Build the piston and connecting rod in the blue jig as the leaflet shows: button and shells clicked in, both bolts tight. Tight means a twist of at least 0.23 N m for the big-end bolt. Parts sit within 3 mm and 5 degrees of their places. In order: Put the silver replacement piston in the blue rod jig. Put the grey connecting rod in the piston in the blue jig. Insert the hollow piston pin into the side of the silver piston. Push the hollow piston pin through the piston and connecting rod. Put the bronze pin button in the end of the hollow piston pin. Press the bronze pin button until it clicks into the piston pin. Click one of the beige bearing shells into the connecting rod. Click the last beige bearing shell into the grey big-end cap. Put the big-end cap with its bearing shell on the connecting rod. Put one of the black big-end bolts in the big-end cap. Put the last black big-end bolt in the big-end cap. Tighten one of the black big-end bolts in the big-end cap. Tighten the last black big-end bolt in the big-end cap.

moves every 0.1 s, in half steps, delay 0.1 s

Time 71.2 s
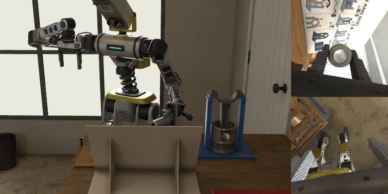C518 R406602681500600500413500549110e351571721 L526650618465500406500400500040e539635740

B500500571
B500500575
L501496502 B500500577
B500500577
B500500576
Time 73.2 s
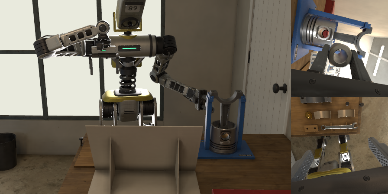C518 R453602649500600500401500484110e385571646 L586651673531500405500400500040e520636777

L534556439497494500500
L531550438497494500500
L524536445
L511518458
L502504472
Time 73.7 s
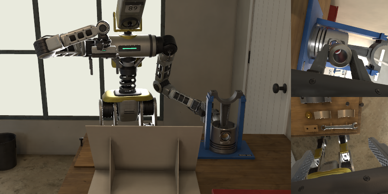C518 R453602649500600500401500484110e385571646 L594664658535500406500400500040e526647760

L499496487
L499494496
hold
hold
L499496496499498498500
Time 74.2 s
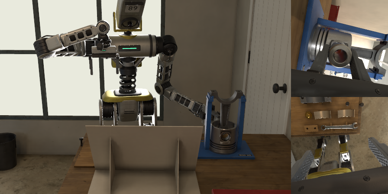C518 R453602649500600500401500484110e385571646 L594665654535500406500400500040e527649758

L499496493
L498494486497498500500
L499494480
L499494477
L499496477
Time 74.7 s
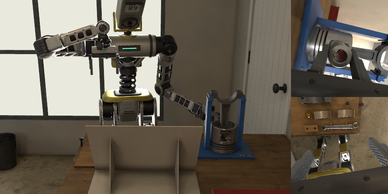C518 R453602649500600500401500484110e385571646 L594665651536500407500400500040e527650756

L499496472
L500496463e521506484
L500496460e524508482
L500496463e515508474
L499496469e507508475
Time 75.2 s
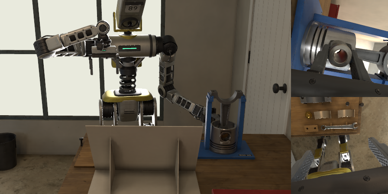C518 R453602649500600500401500484110e385571646 L594665640536500407500400500040e533652750

L499496477e503506482
L499496487e499504490
Le496500495
Le495500497
Le493500498
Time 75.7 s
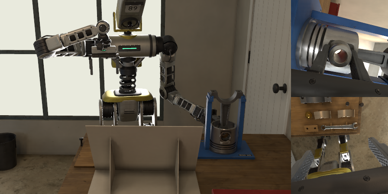C518 R453602649500600500401500484110e385571646 L594665637536500407500400500040e534652748

Le493502498
Le494500500
L498498501500500500514e496500498
Le495500497
L501500502
hold
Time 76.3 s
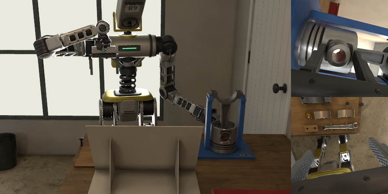C518 R453602649500600500401500484110e385571646 L594664637536500407500400500054e534652748

hold
hold
hold
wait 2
L500504500
hold
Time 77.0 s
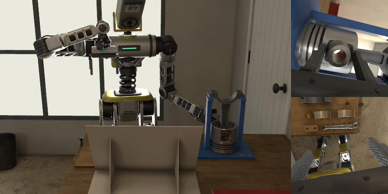C518 R453602649500600500401500484110e385571646 L594664637536500407500400500054e534652747

hold
hold
L498500523
L500500543
L500500548
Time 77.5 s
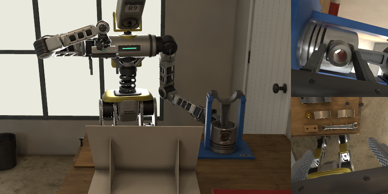C518 R453602649500600500401500484110e385571646 L594665639536500407500400500054e532652748

L500498540
L501500523
hold
hold
hold
hold
